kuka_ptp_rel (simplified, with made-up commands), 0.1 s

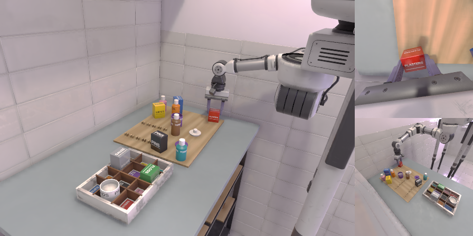R joints 88 96 -103 101 94 -76 -102, 638 -321 59, 0 0 -100, 91 41 0, 52. Torso joints 657. Base. Camera 140 711 562, 52 -74 -44, -80 -60 6

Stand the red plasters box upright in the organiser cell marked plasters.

PTP_REL {A1 0.30, A2 0.89, A3 1.56, A4 0.81, A5 1.02, A6 -1.28, A7 -0.54}
GRIP(42.6)
